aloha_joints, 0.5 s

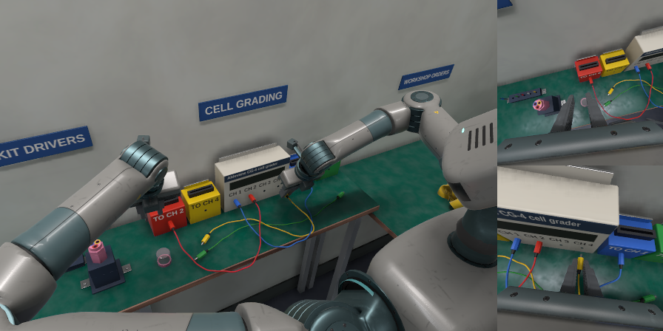R joints 95 26 -104 118 -121 80 98, 617 -68 51, 48 0 -88, 0 -100 0, 14. L joints 126 72 -112 127 -96 75 50, 557 374 210, 46 -5 -88, -10 -99 0, 29. Torso joints 674. Camera -83 455 820, 70 -38 -61, -46 -89 3
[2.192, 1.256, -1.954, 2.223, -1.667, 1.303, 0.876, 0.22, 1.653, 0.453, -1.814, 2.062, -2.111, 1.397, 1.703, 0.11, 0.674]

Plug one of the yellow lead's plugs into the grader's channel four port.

[2.192, 1.256, -1.954, 2.222, -1.667, 1.303, 0.876, 0.22, 1.650, 0.453, -1.810, 2.020, -2.106, 1.378, 1.666, 0.00, 0.674]
